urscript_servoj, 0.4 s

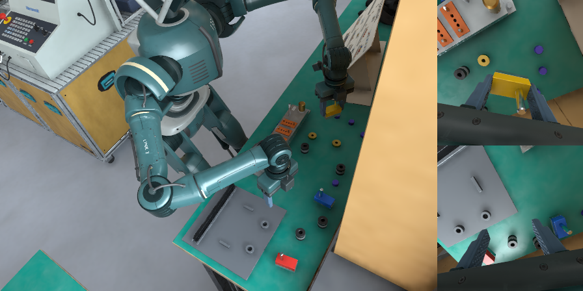R joints 67 50 -70 104 -103 95 70, 455 -236 123, 0 1 -100, 34 94 1, 71. L joints 100 31 -114 93 -83 71 15, 487 141 119, 1 0 -100, 70 71 1, 55. Torso joints 391. Base. Camera 670 -676 961, -43 48 -76, 86 49 -17
servoj([1.1739, 0.8783, -1.2271, 1.8103, -1.8025, 1.6524, 1.2265]) # right
rq_move(90) # right
servoj([1.7415, 0.5443, -1.9924, 1.6303, -1.4490, 1.2310, 0.2550]) # left
rq_move(127) # left
set_torso([0.391])
set_base([0.000, 0.000, 0.0000])

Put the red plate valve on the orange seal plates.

servoj([1.1651, 0.9288, -1.1594, 1.5209, -1.8155, 1.6277, 1.6508]) # right
servoj([1.7844, 0.4813, -1.9837, 1.9869, -1.5188, 1.2156, 0.0991]) # left
rq_move(146) # left
set_base([0.000, 0.000, 0.0001])
